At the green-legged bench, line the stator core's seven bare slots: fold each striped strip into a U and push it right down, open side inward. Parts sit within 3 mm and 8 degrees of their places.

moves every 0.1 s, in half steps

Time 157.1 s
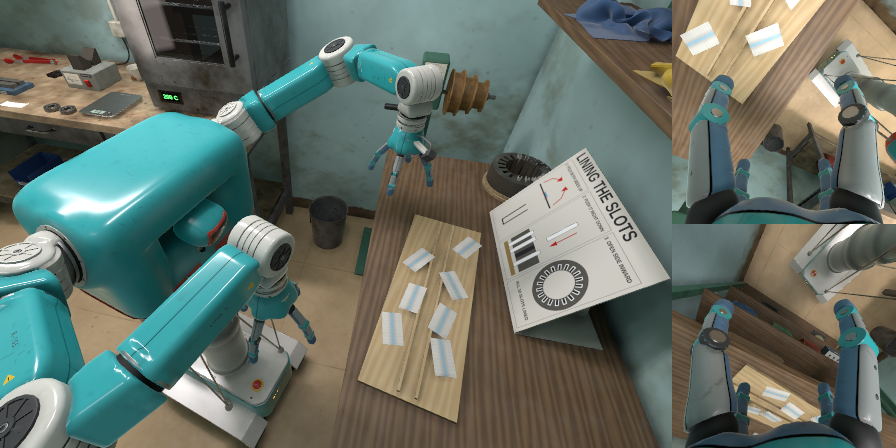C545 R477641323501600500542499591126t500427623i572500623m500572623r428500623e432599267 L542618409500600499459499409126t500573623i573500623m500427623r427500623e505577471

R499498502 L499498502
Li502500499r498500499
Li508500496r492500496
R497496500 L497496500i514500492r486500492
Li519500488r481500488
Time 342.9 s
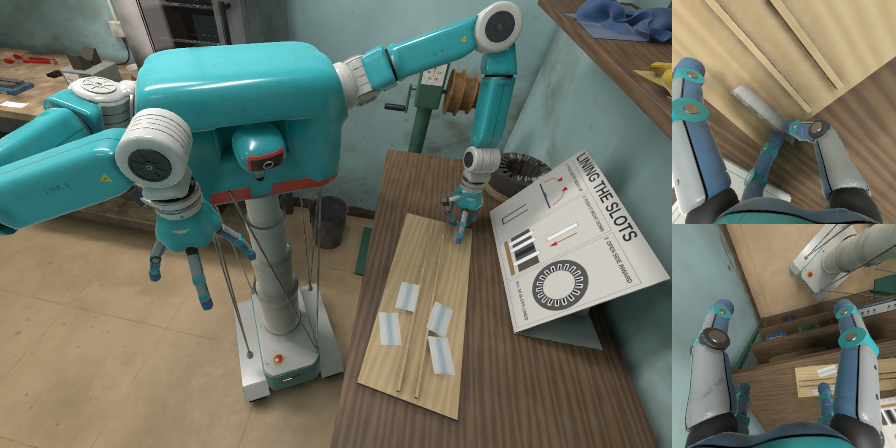C545 R451606329500600500595500531126t500427623i572500623m500572623r428500623e382575324 L597671420500599490404503530004t500509623i593500610m500492623r402500606e588551452

Lt500503501i502500498m500497500
Lt500502500i503500498m500497500
Lt500499500m500499500
hold
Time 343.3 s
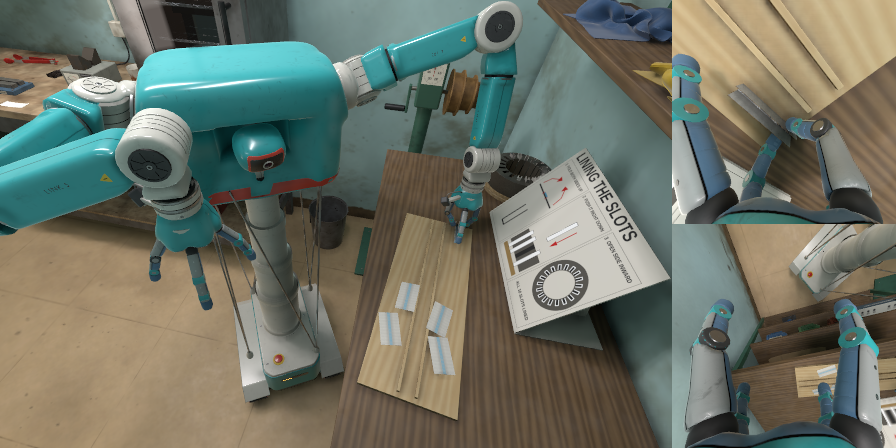C545 R451606329500600500595500531126t500427623i572500623m500572623r428500623e382575324 L597671420500599490404503530010t500512623i596500608m500489623r402500606e588551452

Li502500498m500501500
Lt500498499m500502500
Lm500503500
Lt500498499m500503500
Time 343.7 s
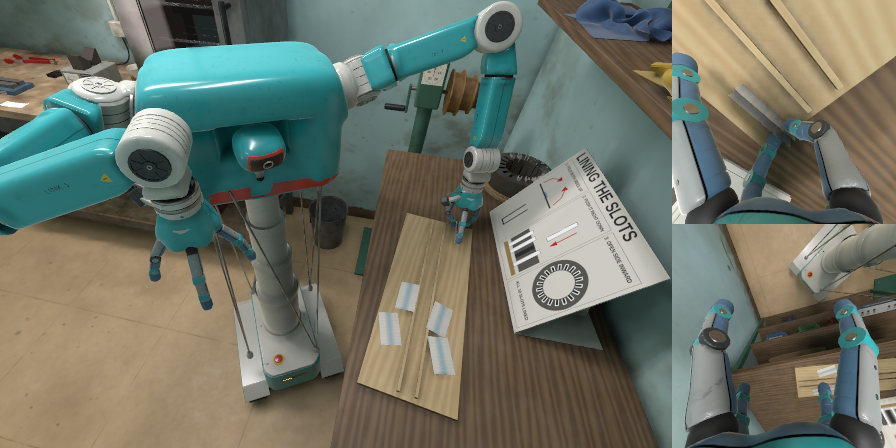C545 R451606329500600500595500531126t500427623i572500623m500572623r428500623e382575324 L597671420500599490404503530007t500510623i596500608m500489624r402500606e588551452

Lm500503499
Lt500499499m500503499
Lm500502499
Lt500501500m500499499
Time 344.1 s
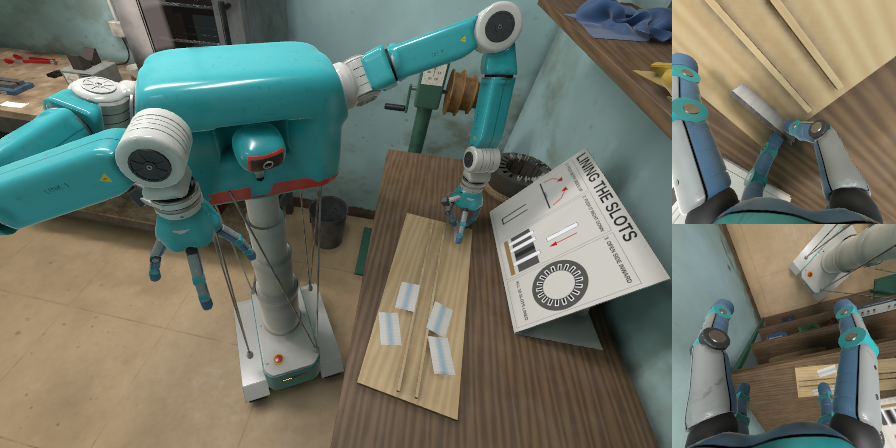C545 R451606329500600500595500531126t500427623i572500623m500572623r428500623e382575324 L597671420500599490404503530004t500509623i596500608m500491623r402500606e588551452

Lm500497500
Lt500502501
L499500502t500500501
Lm500501500
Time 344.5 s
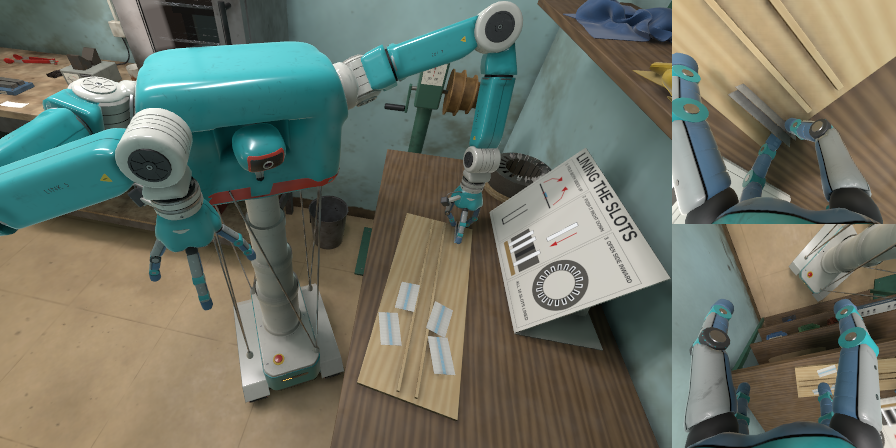C545 R451606329500600500595500531126t500427623i572500623m500572623r428500623e382575324 L597671420500599490405503530009t500511623i596500608m500489623r402500606e588551452

L500500503t500499500
L499500502m500503500
L499500502t500499499m500504499
L499500502m500504499
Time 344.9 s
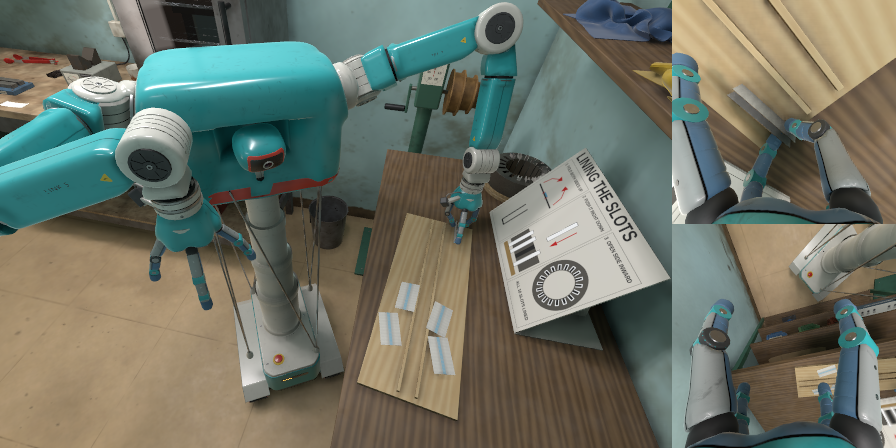C545 R451606329500600500595500531126t500427623i572500623m500572623r428500623e382575324 L597671420500599490404503529007t500510623i596500608m500490624r402500606e588551452

Lt500499498
L499498502m500502498
L499498502m500499499
Lt500499500m500497500
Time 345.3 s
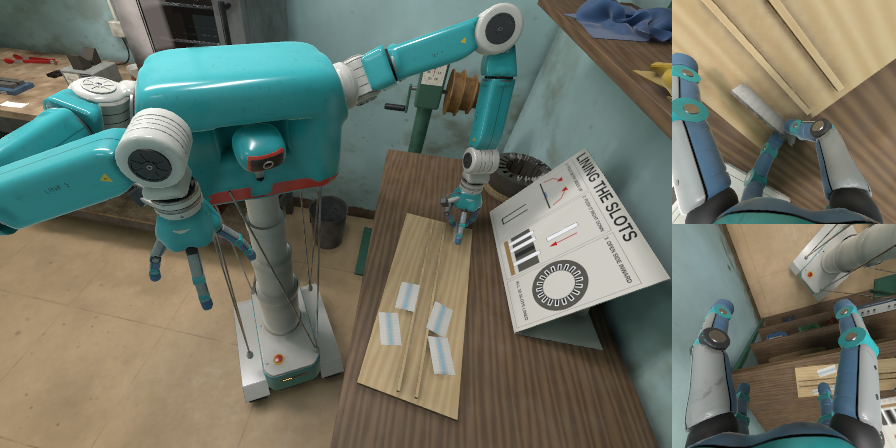C545 R451606329500600500595500531126t500427623i572500623m500572623r428500623e382575324 L597672420500599490404503529004t500510622i596500608m500492622r402500606e588551451

L499498502t500500502m500496501
Lt500498501m500496502
Lt500498501
Lm500501500
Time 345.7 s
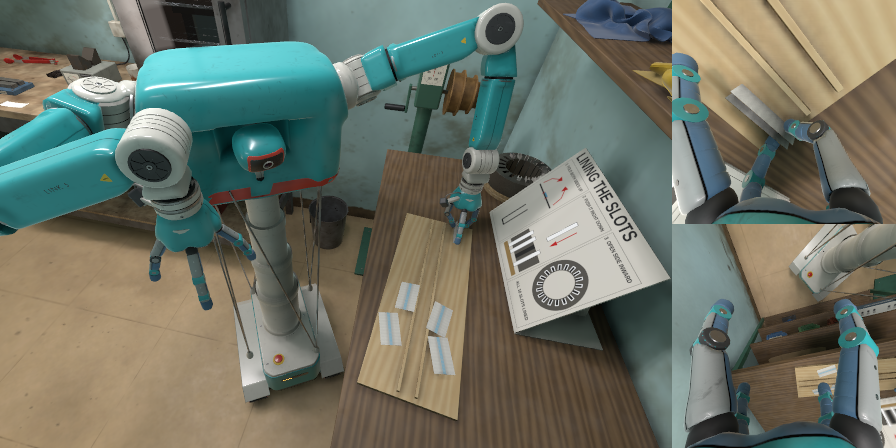C545 R451606329500600500595500531126t500427623i572500623m500572623r428500623e382575324 L596672420500599490404503530009t500509623i596500608m500487624r402500606e588551451

Lt500501500m500503499
Lt500502500m500505498
Lt500504499m500506498
hold
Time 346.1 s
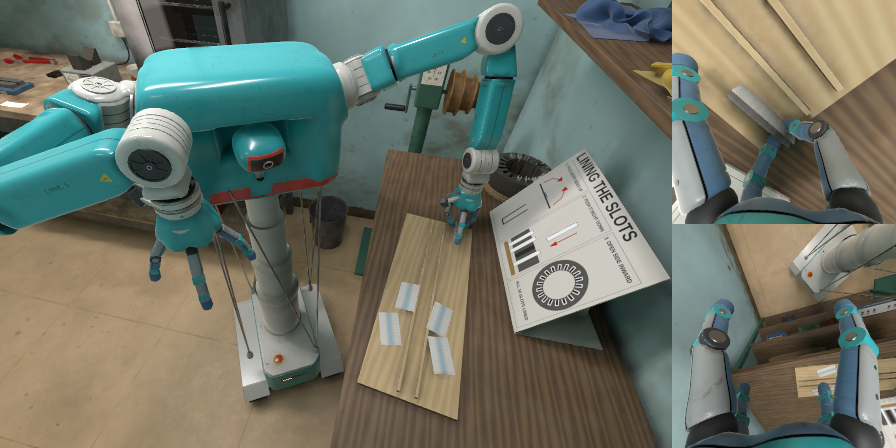C545 R451606329500600500595500531126t500427623i572500623m500572623r428500623e382575324 L596672420500599490405503530007t500511624i596500608m500490623r402500606e588551451

Lm500504498
Lt500500499m500502499e505510525
L497498500t500497500m500500499e509520549
Lt500496500m500497501e508526559
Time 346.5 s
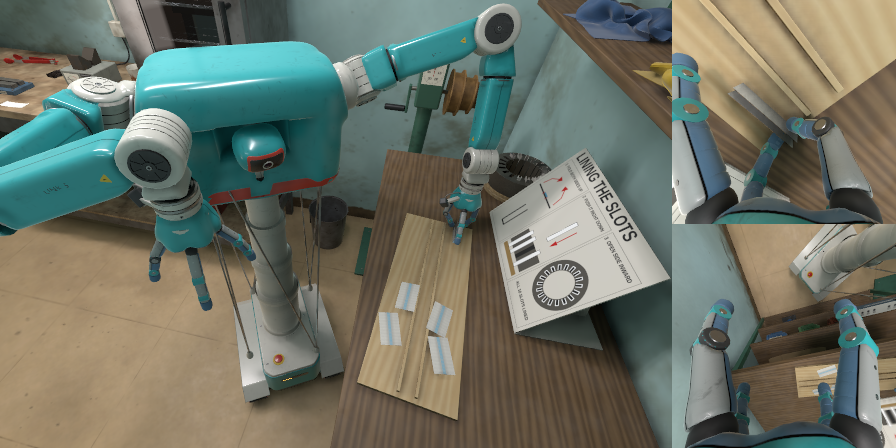C545 R451606329500600500595500531126t500427623i572500623m500572623r428500623e382575324 L596672420500599490404503529007t500512623i596500608m500492622r402500606e589553456

Lm500495502e507530558
Lt500496500m500495502
Lm500496502
Lm500500501
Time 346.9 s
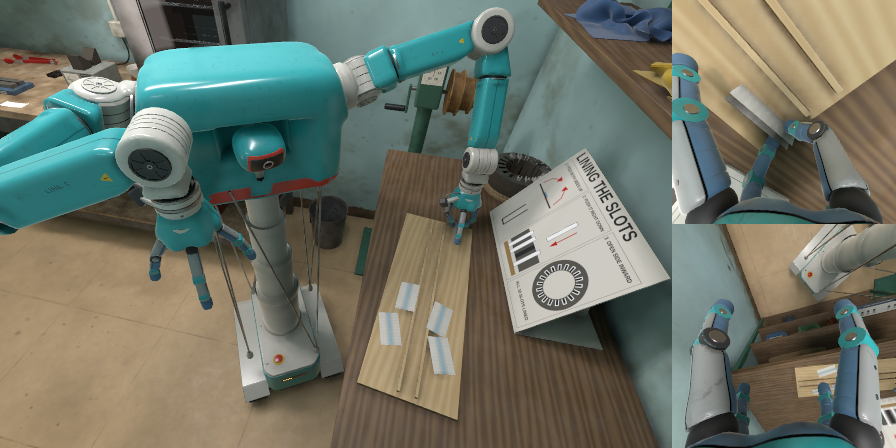C545 R451606329500600500595500531126t500427623i572500623m500572623r428500623e382575324 L596672420500599490404503529008t500508623i596500608m500487624r402500606e590557464

Lt500500501m500503499
Lt500502500m500505498
L500498500t500503499m500506497
L500498500500502500500t500501499i501500499m500501499
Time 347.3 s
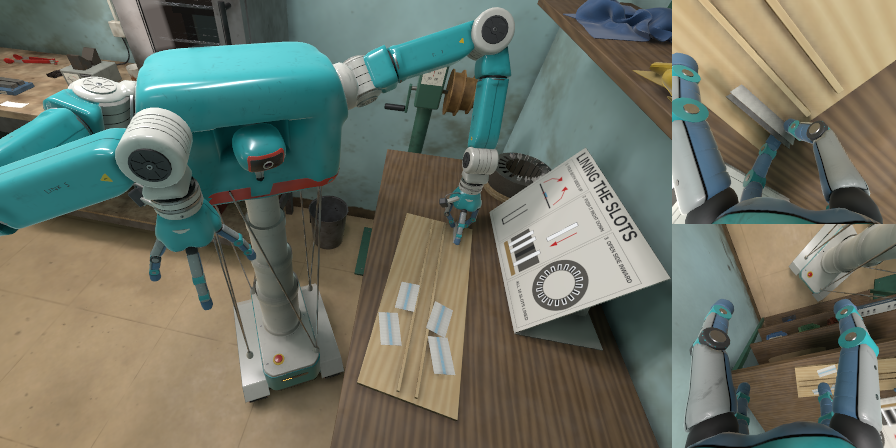C545 R451606329500600500595500531126t500427623i572500623m500572623r428500623e382575324 L596672420500599490404503529006t500510623i596500608m500490623r402500606e590557464

L502498501500504503500t500499500i501500500m500497501
L502496501502504504500t500499501i501500500m500495502
L502496501502502504500t500502500i499500501m500494501
L503496503t500504500i498500501m500494500e500500497
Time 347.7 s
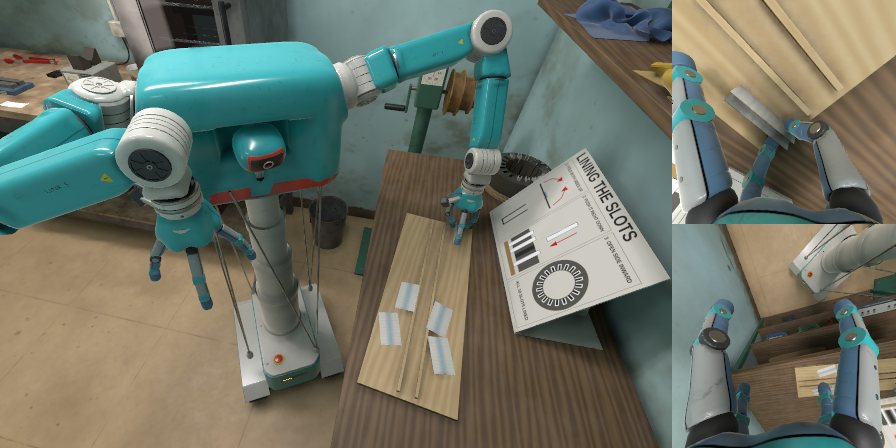C545 R451606329500600500595500531126t500427623i572500623m500572623r428500623e382575324 L597672420497600491405500532011t500510624i597500608m500486624r402500606e590559466

L504496501t500510500i500500499m500491500r501500501e499490489
L504496498502500501500t500514499i501500500m500487499e500494484
L502498501505500504500m500492499r502500502e502500488
L503496500506500505500t500506500e502500486
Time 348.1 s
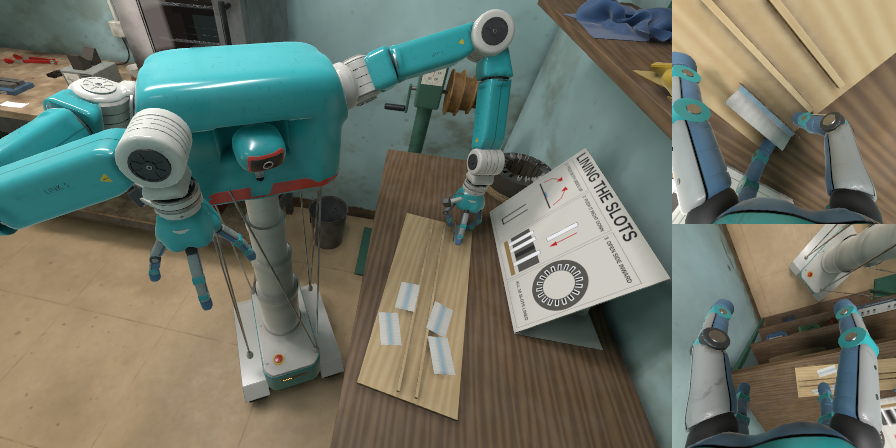C545 R451606329500600500595500531126t500427623i572500623m500572623r428500623e382575324 L597672420496600493405498532035t500524623i597500607m500475623r403500607e590558463

L501492496508500506500m500499500
L497490487509502508500
L494488479511502506500e496484445
L494490476509500505500e495484444
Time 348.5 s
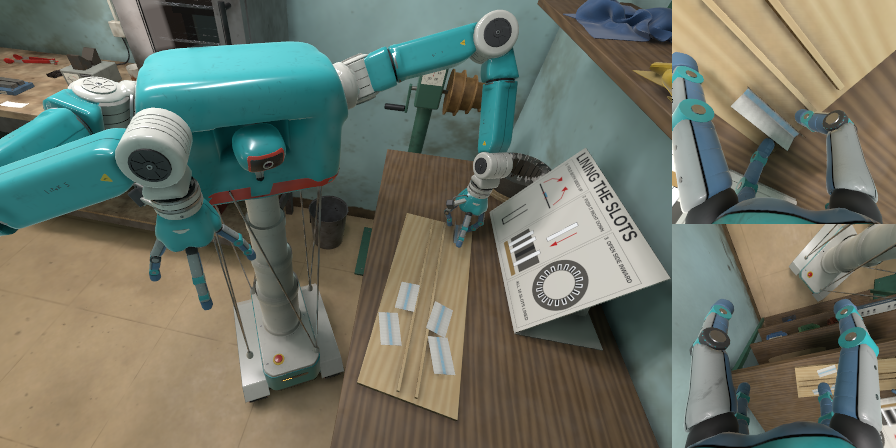C545 R451606329500600500595500531126t500427623i572500623m500572623r428500623e382575324 L597670417491600499406491532038t500525624i597500608m500474623r404500608e590556456

L492494478e496492458
L493496486e496494476
Le498496490
hold
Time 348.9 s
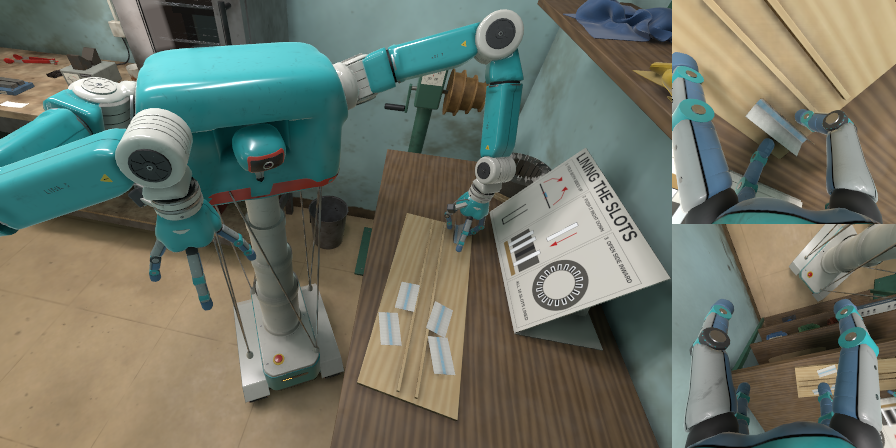C545 R451607329500600500595500531126t500427623i572500623m500572623r428500623e382575324 L595670414489599501406490532038t500525624i597500608m500474623r404500608e589555450

hold
hold
L496498502
L492498501
L487498503
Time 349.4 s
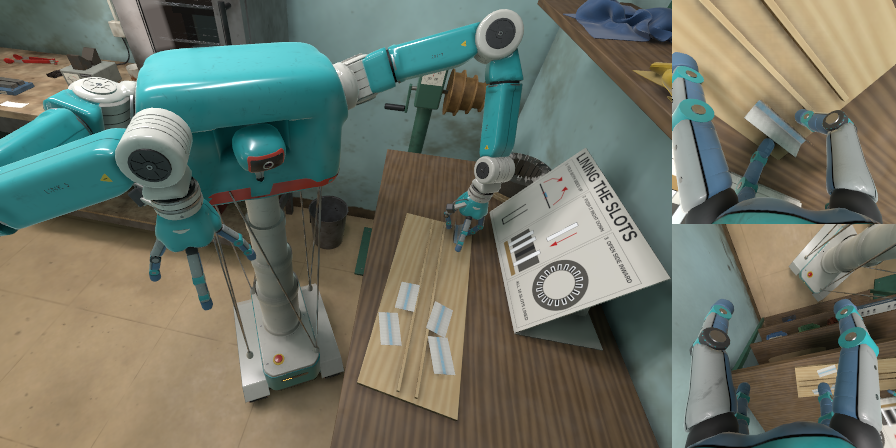C545 R451606329500600500595500531126t500427623i572500623m500572623r428500623e382575324 L595670414489599501406490532038t500525624i597500608m500474623r404500608e589554449

L486498504
L485498506
L484498507
L481496507
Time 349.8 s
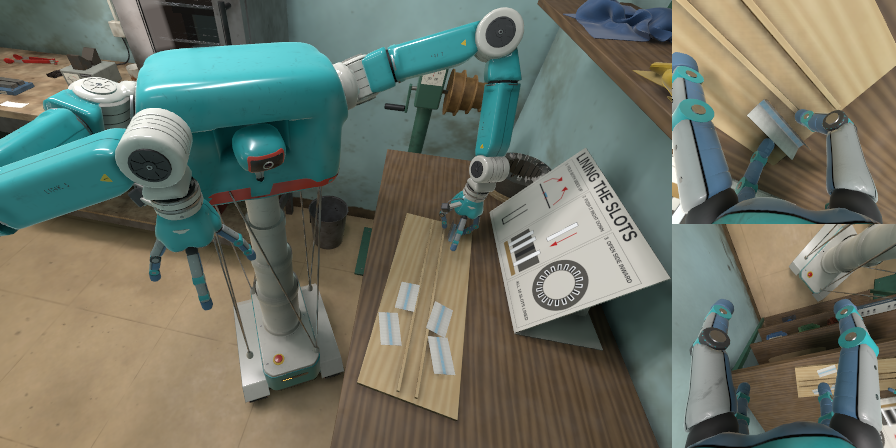C545 R451606329500600500595500531126t500427623i572500623m500572623r428500623e382575324 L592670415490599501406490532038t500525624i597500608m500474623r404500608e589553449

L481496507
L482496506
L485498506
L488498505
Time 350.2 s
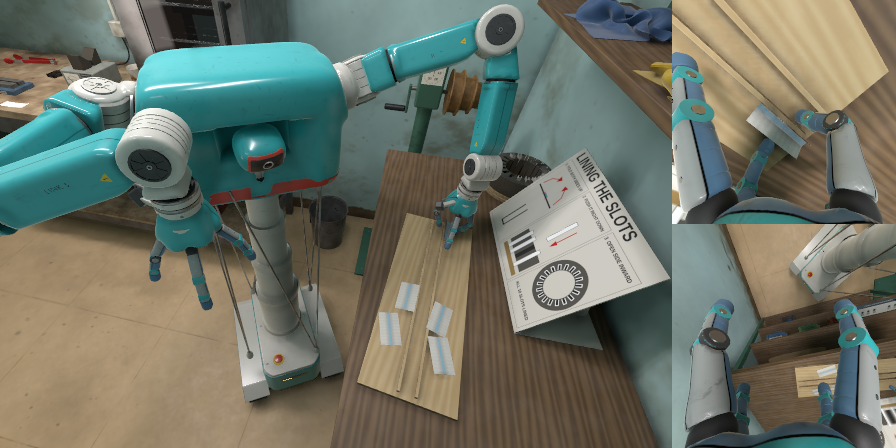C545 R451606329500600500595500531126t500427623i572500623m500572623r428500623e382575324 L588670416490599501406490532038t500525624i597500608m500474623r404500608e588552448

L486498507
L486496507
L488496505
L491498505
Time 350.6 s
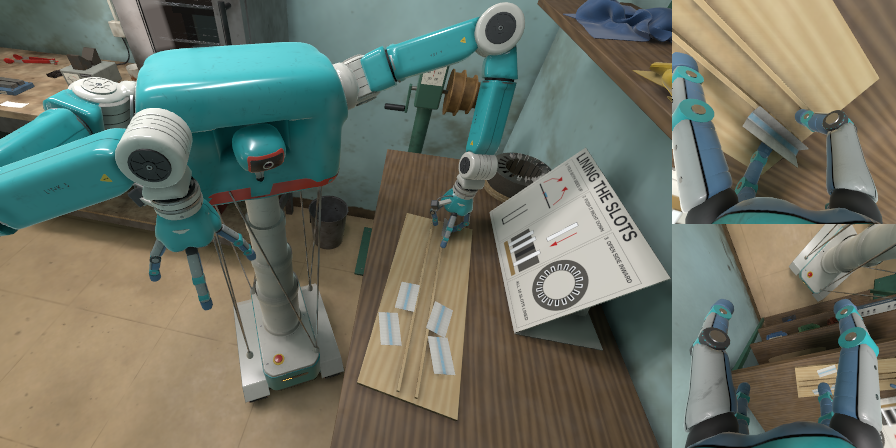C545 R451606329500600500595500531126t500427623i572500623m500572623r428500623e382575324 L585670417490599501406490532038t500525624i597500608m500474623r404500608e587551447

L492498504
L493498502
hold
hold
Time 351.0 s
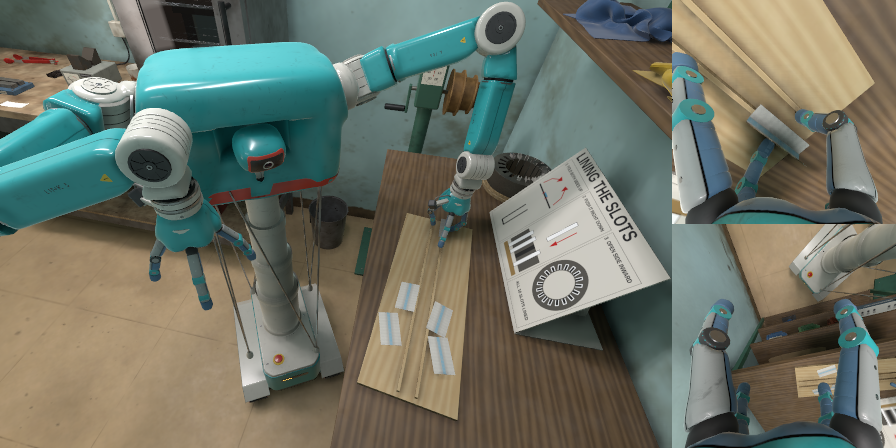C545 R451606329500600500595500531126t500427623i572500623m500572623r428500623e382575324 L584670417490599501406490532038t500525624i597500608m500474623r404500608e587550446

hold
hold
hold
hold
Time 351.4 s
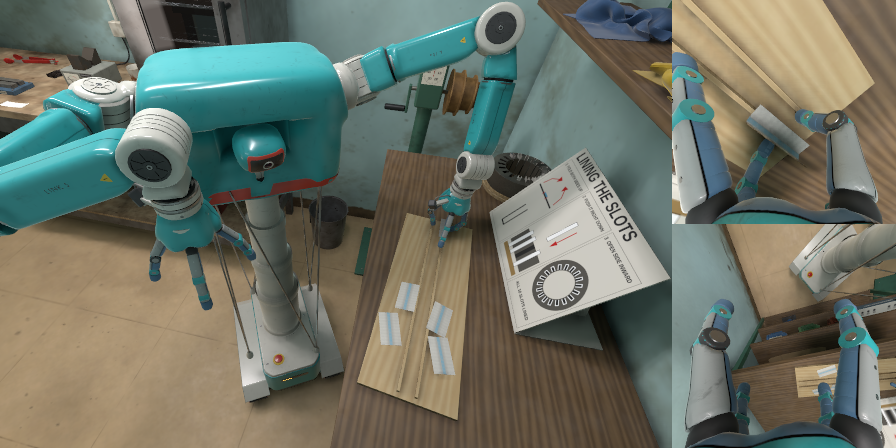C545 R451606329500600500595500531126t500427623i572500623m500572623r428500623e382575324 L584670417490599501406490532038t500525624i597500608m500474623r404500608e587550446

hold
L499498502
Le508512522
Le510516535
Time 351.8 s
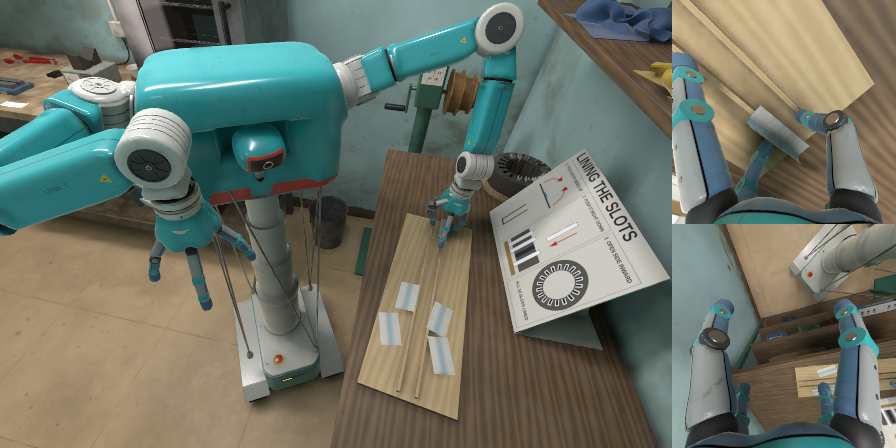C545 R451606329501600500595500531126t500427623i572500623m500572623r428500623e382575324 L584670417490599501406490532038t500525624i597500608m500474623r404500608e588551448

hold
hold
hold
L503496500498500496500t500495500m500504500
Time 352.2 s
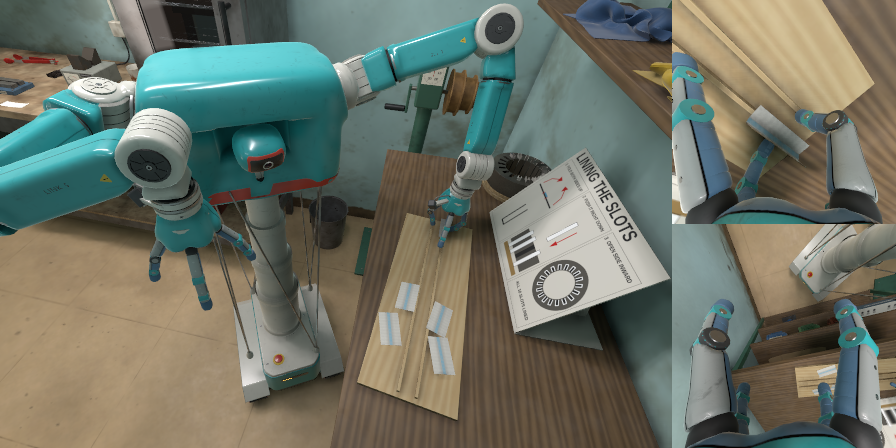C545 R451607329500600500595500531126t500427623i572500623m500572623r428500623e382575324 L584670417490599501406490532037t500525624i597500608m500474623r404500608e588552450

L506496499496500492500m500505500
L504494501494500485500m500505500e489480473
L503492503494500479500t500493497i498500502m500510496r501500502e488478474
L500492503492500478500t500499500i499500500m500502500r500500501e496490499
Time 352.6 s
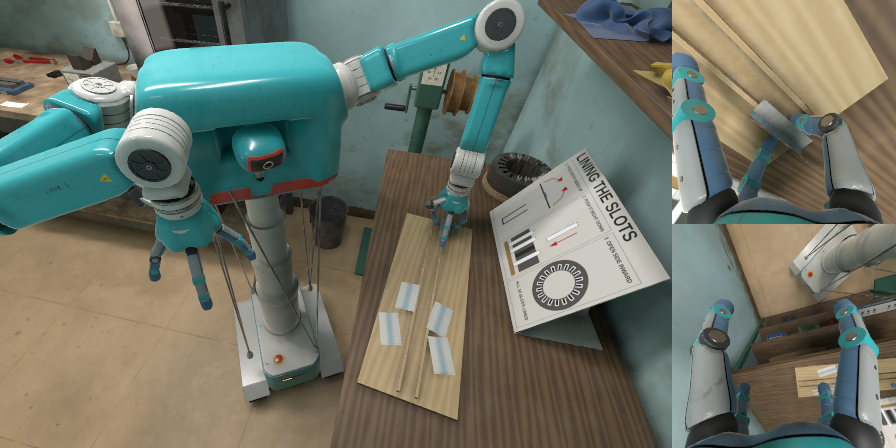C545 R451606329500600500595500531126t500427623i572500623m500572623r428500623e382575324 L586669417502600497405503532022t500518622i596500609m500482622r403500608e586548446

L499492502490498474500e510514542
L500494500489498470500i501500499e519534568
L503494500487500469500t500501500
L503494500489500470500e511532527
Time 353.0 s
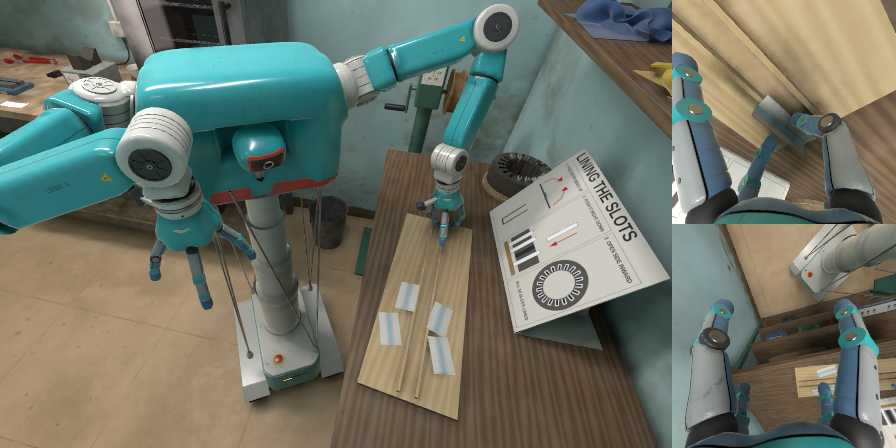C545 R451606329500600500595500531126t500427623i572500623m500572623r428500623e382575324 L586668417524597489408526530026t500520623i597500608m500481623r404500609e589554457

L500494500492498472500
L498494499492500478500
hold
L499498502
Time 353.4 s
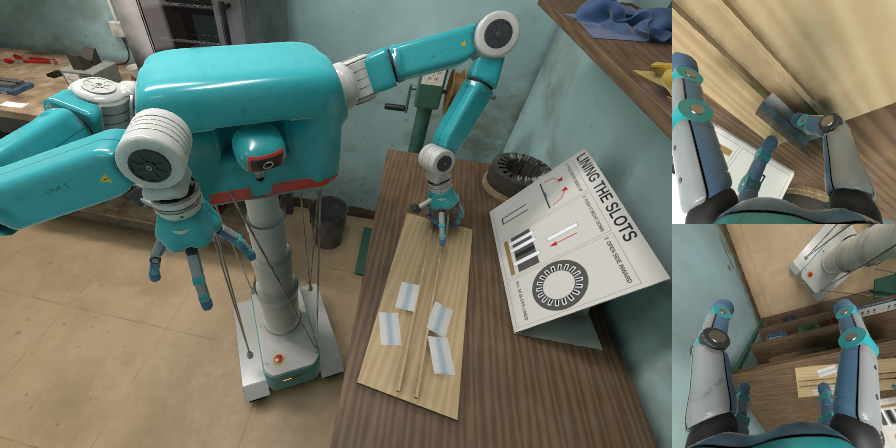C545 R451607329500600500595500531126t500427623i572500623m500572623r428500623e382575324 L587667417536592485412539528026t500520623i597500608m500481623r404500609e590557456

hold
hold
hold
hold
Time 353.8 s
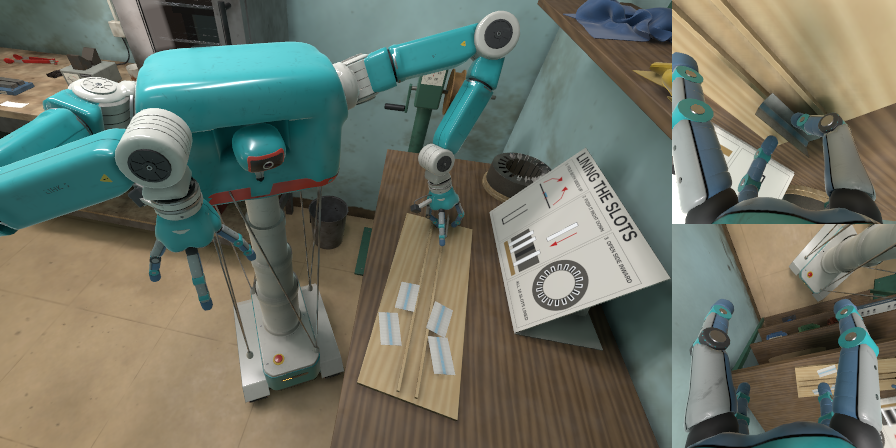C545 R451606329500600500595500531126t500427623i572500623m500572623r428500623e382575324 L587668417536592485412538528026t500520623i597500608m500481623r404500609e590557456

L503496503t500497500m500503500
Lt500495500m500505500e498494493
L503498503m500505500
Lt500495500m500505500
